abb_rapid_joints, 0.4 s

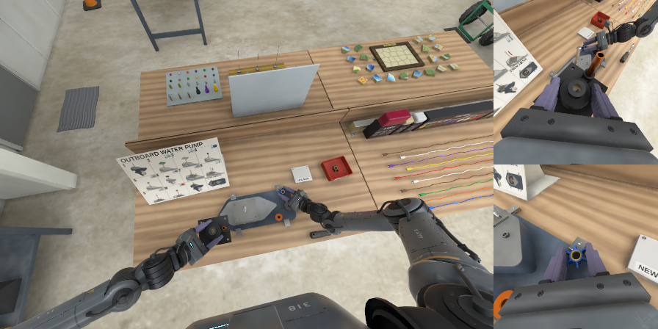R joints 30 42 -118 68 46 0 -118, 380 -241 33, 69 49 -54, 63 -77 9, 38. L joints 17 71 -83 136 4 -22 -147, 249 106 272, 37 -67 -64, -88 -48 0, 59. Torso joints 659. Base. Head -12 69. Camera 215 -11 966, 35 -7 -93, -20 -98 0
T_ROB_R: MoveAbsJ [30.1,42.4,-118.3,68.0,45.6,-0.2,-118.0], vmax, fine, tool0;
T_ROB_R: g_MoveTo 37.7;
T_ROB_L: MoveAbsJ [16.9,71.0,-83.4,135.6,3.9,-22.1,-147.1], vmax, fine, tool0;
T_ROB_L: g_MoveTo 58.9;
Set_torso [659.1];
Set_base [0.0,0.0,0.0];
Set_head [-11.6,68.8];

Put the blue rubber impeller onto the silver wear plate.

T_ROB_R: MoveAbsJ [33.9,46.2,-119.2,75.4,41.2,-2.5,-118.2], vmax, fine, tool0;
T_ROB_R: g_MoveTo 33.6;
T_ROB_L: MoveAbsJ [17.0,71.0,-83.4,135.5,3.9,-22.0,-147.0], vmax, fine, tool0;
T_ROB_L: g_MoveTo 48.9;
Set_base [-0.1,0.2,0.0];
